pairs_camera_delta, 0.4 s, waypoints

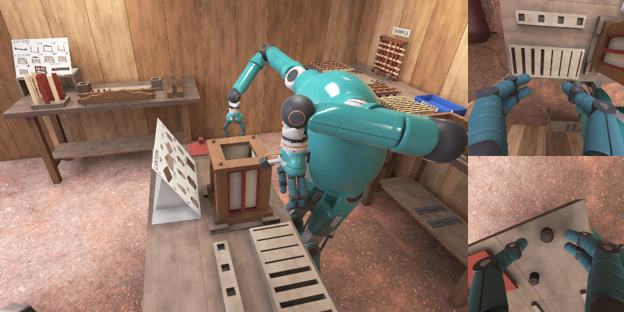R 4 -120 1641, 1 85 53, 99 6 -11, 59, tips 0 -39 146, 12 37 146, -12 37 147. L 139 104 729, 1 85 53, -22 -52 83, 49, tips 0 34 145, 12 -33 146, -12 -32 146. Base. Camera 766, -1 -85 -53

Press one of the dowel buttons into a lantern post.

R: position x=+0 y=+6 z=+1 rotation rx=+0.1 ry=+0.0 rz=+0.1 grip=-10 thumb thumb_x=+0 thumb_y=+9 thumb_z=+0 index index_x=+0 index_y=-8 index_z=+0 middle middle_x=+0 middle_y=-8 middle_z=+0 | L: position x=+0 y=-1 z=+0 grip=+1 thumb thumb_x=+0 thumb_y=+0 thumb_z=+0 index index_x=+0 index_y=+0 index_z=+0 middle middle_x=+0 middle_y=-1 middle_z=+0 | base forward=+0 left=+0 turn_left=+0.0
